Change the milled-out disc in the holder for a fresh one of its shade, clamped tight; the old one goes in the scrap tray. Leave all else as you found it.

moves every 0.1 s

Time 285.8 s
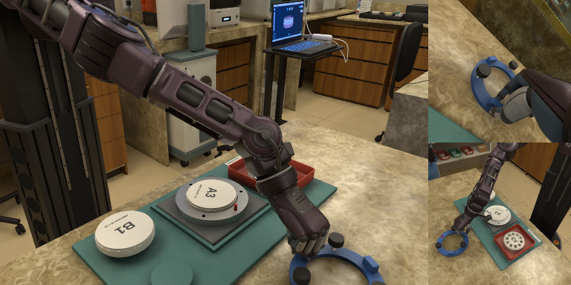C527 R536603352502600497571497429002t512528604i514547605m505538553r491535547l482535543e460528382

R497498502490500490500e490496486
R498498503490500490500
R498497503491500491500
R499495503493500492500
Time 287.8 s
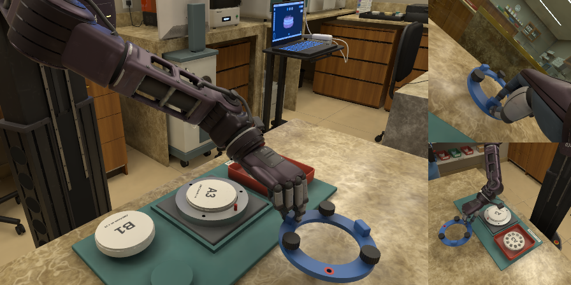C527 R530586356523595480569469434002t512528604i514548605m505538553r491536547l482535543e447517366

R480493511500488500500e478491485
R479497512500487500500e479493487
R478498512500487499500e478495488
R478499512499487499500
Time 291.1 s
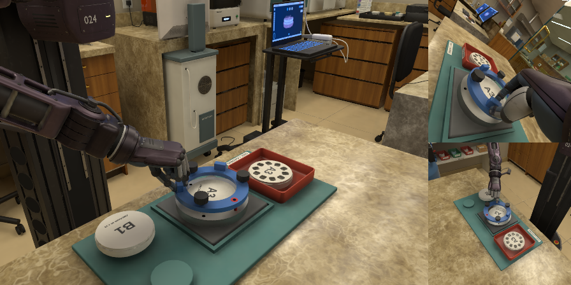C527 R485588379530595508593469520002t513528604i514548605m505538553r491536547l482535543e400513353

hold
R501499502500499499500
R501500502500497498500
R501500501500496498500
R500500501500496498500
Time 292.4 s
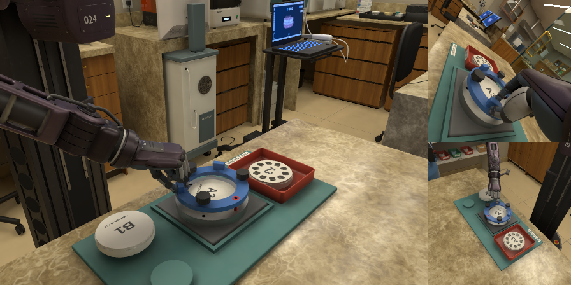C527 R485588379532594510591467525002t513528604i514548605m505538553r491536547l482535543e399516354

hold
hold
hold
hold
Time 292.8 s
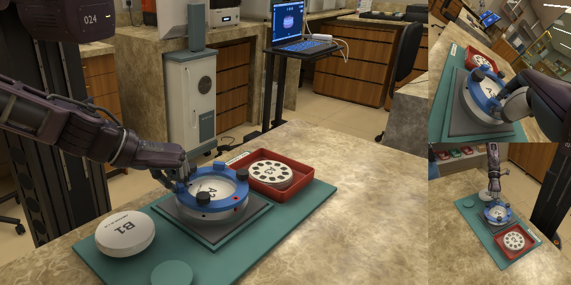C527 R485588379532594510591467525002t513528604i514548605m505538553r491536547l482535543e399516354

R500500501499501499500
R500501502
R500501502499501499500
R501501502
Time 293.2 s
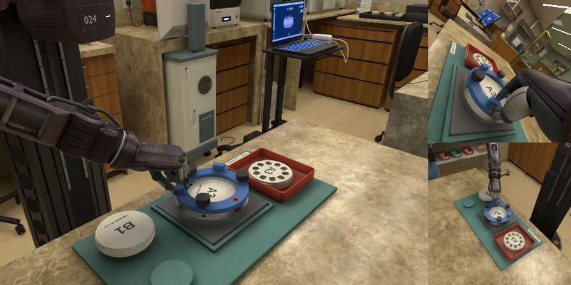C527 R485589379532594508591467524002t513528604i514548605m505538553r491536547l482535543e398517354

R500502502
R500501501
R500500501500500500500
hold
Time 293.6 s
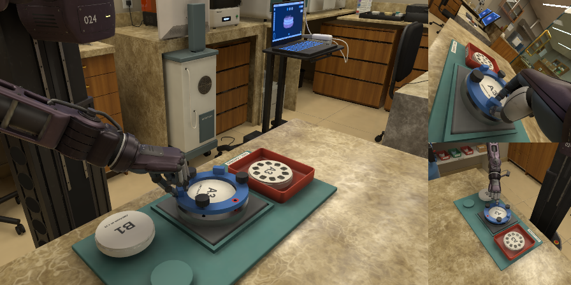C527 R485590379532594508591467524002t512528604i514548605m505538553r491536547l482535543e398518354

hold
R501498502
R501497503
R501498503
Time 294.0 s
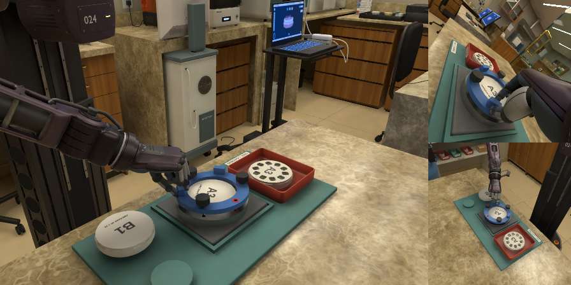C527 R485590380532594508591467524002t512528604i514548605m505538553r491536547l482535543e399517354

R501499503
hold
hold
R500498501
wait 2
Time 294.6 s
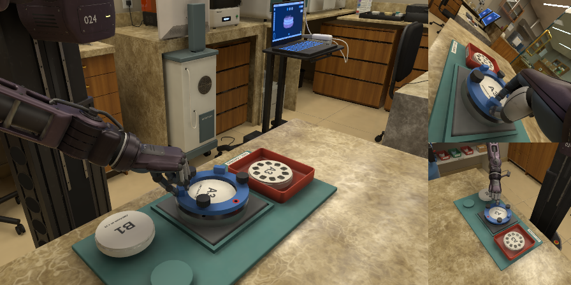C527 R485591380532594508591467524002t513528604i514548605m505538553r491536547l482535543e399517354

hold
hold
R500498500501499500500
R499499499502499500500
hold
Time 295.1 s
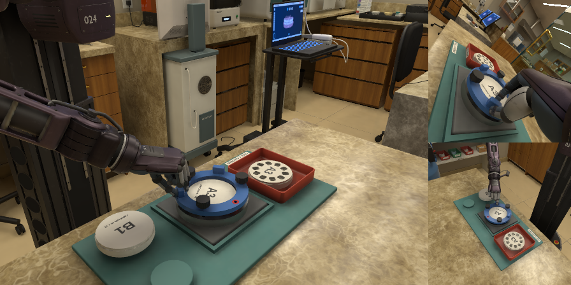C527 R485591379532594510591467524002t512528604i514548605m505538553r491536547l482535543e399518354

R500500501
R501500502
R501500502
hold
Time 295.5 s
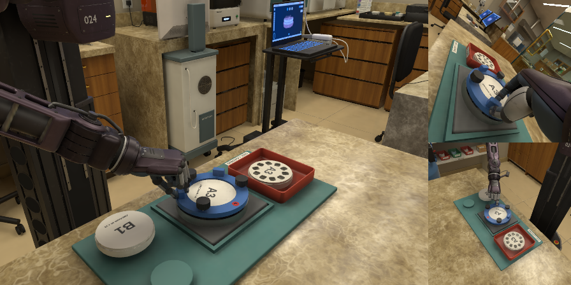C527 R485591379532594510591467524003t512528604i514548605m505538553r491536547l482535543e398519354

R500499501
hold
hold
hold
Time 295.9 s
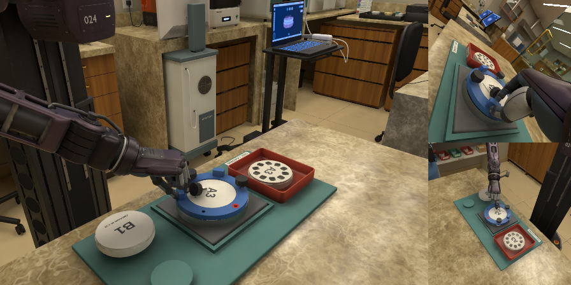C527 R485592379532594510591467524002t513529604i514548605m505538553r491536547l482535543e398519355

hold
hold
hold
hold
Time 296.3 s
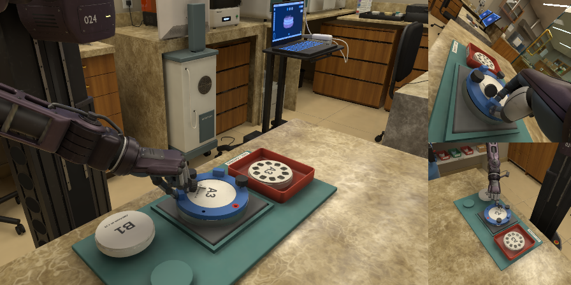C527 R485592379532594510591467524002t513529604i514548605m505538553r491536547l482535543e398519355

hold
hold
hold
hold
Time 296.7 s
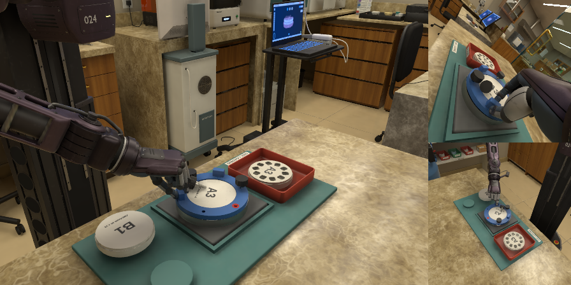C527 R485592379532594510591467524002t513529604i514548605m505538553r491536547l482535543e398519355

hold
R500499501
R500501501
hold
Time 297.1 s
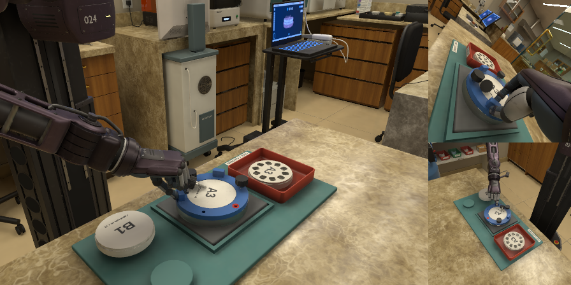C527 R485592379532594510591467524002t513529604i514548605m505538553r491536547l482535543e398519355

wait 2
Rt501508497i501491497
Rt500501500i500499500
Rt500498500i500502500
Rt500496500i500504500
R500500501500500501500t500494500i499507499m500500502r500500501l500500501
Rt500494500m500499505r500497503l500498504
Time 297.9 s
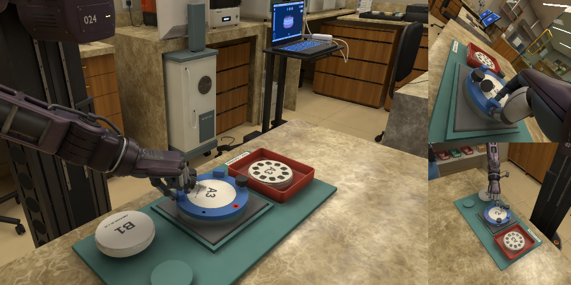C527 R485592379531594510591467524008t513525604i513553606m505538553r491536547l482535543e398519355

Rt500498500m500499504r500499505l500499503
R501499502i500501500m500499506r500499503l501499505
Rr500500502
Rm500500504r500500502l501499503
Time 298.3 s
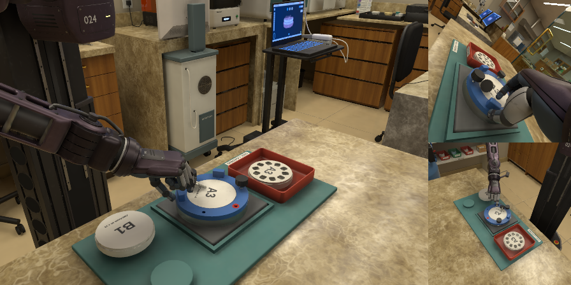C527 R485592379531594510591467524012t513522604i513557605m506536560r492534552l482533548e399519355

R500497501l500499502
R500493501r500500502l500500501
R500489501m500500501r500500502l500500501
R500486501
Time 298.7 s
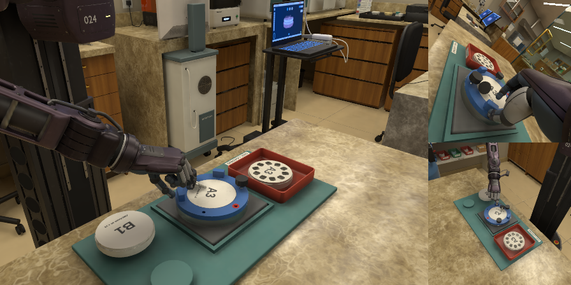C527 R485590379531594510591467524012t513522604i513557605m506537562r492534554l482533550e399517354

R501484502
R501484502r500500501
R500488501
hold
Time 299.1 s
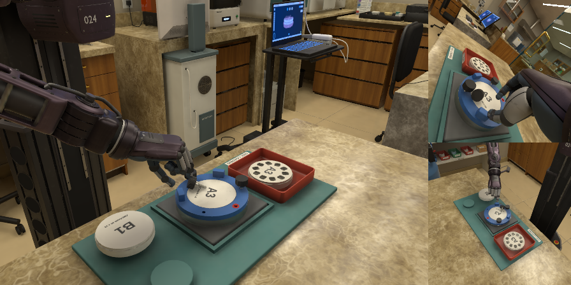C527 R485584379531594510591467524012t513522604i513557605m506537562r492534555l482533550e399511353

R500498501
hold
hold
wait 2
R500500501
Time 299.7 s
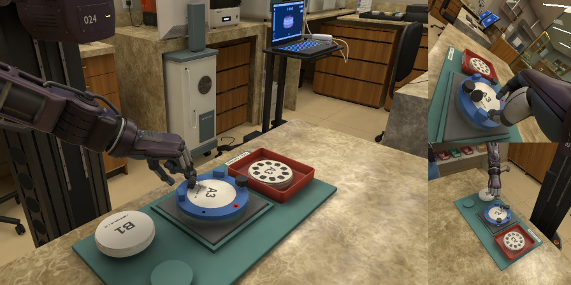C527 R485584379531594510591467524012t513522604i513557605m506537562r492534555l482533550e399511353

hold
hold
hold
R501499502500503500500t500504499i500496499
R502499503500506501500t502518494i503482494m500500498r500500498l500500498
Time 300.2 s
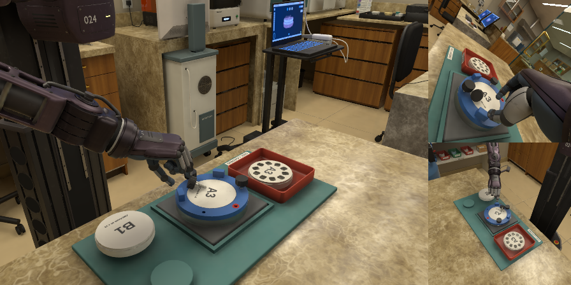C527 R485584379531594510592467523011t513523604i513556605m506537562r492534555l482533550e399511353

R503498504499510503500t501508498i501493498m499500500r500500499l501500500
R504498504499513504500t502519493i503482493m500500498r500500498l500500498
R504498504499516505500t499498501i499502501m500500501r500500501l500500501
R504498505498518506500t501510496i501490496m500500498r500500499l500501499
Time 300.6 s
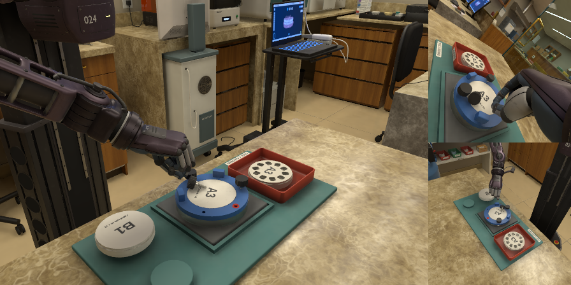C527 R486583380528596504596472506000t514535601i515544602m505537561r492534554l482533549e403509352

R504497505498519506500t499489503i498510503m500500502r500500502l500500501
R504497505498519506500r500500501
R505497505498519505500m500500502
R505498505498519505500
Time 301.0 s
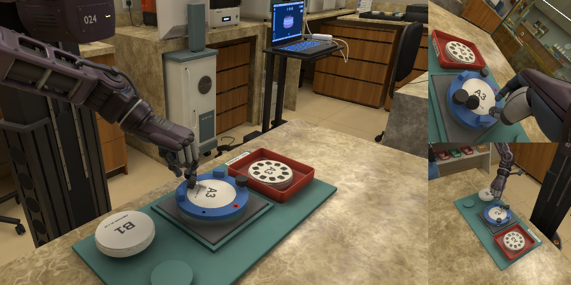C527 R488582382519598495596480480006t513526604i513553605m505537563r492534555l482533550e411509353

R505498504498519506500
R505498504498519506500
R505499505499519505500
R505500505500519504500e528501506
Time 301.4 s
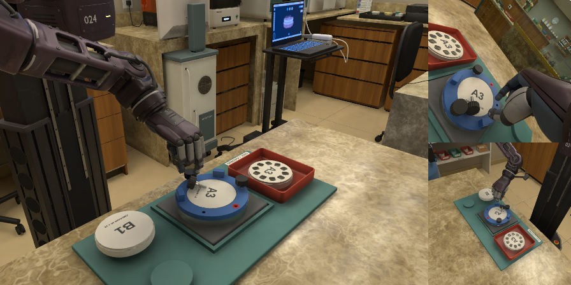C527 R489582383509599489588487455008t513524604i513554605m505537563r492534555l482533550e422511354

R505500504501519503500e528500508
R505500504501519503500e529497509
R505501505501519504500e540480513
R505501505500519504500e549467519
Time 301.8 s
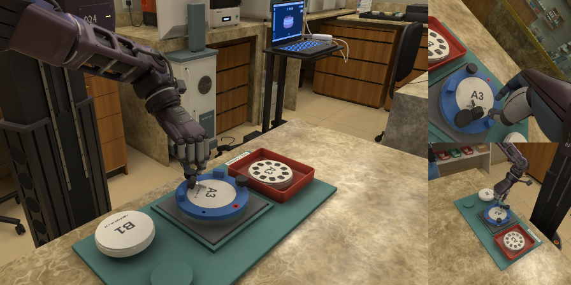C527 R491583385501600490573492432008t513524604i513554605m505537563r492534555l482533550e436508359

R505499503500520504500
R505499503500520504500
R504500503501519503500e533480524
R504500504500519503500e529481522
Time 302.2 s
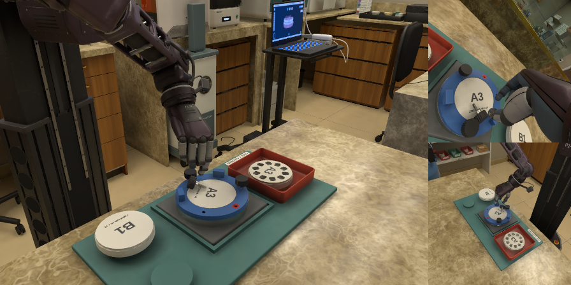C527 R493583385493599491551496414008t513524604i513554605m505537563r492534555l482533550e452497367

R504500505501519504500e524490521
R504500505501519504500e518494516
R504501504501518503500e516496516
R504501503501517503500e513498513
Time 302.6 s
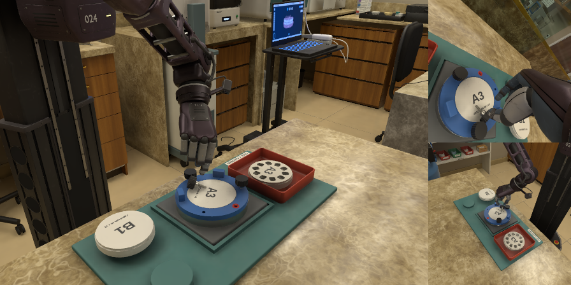C527 R494583387487599495526499403008t513524604i513554605m505537563r492534555l482533550e461494375

R503500503500515503500e511499512
R502500503500512503500
R501505503500507502500e507501508
R500508502500504500500e507501508
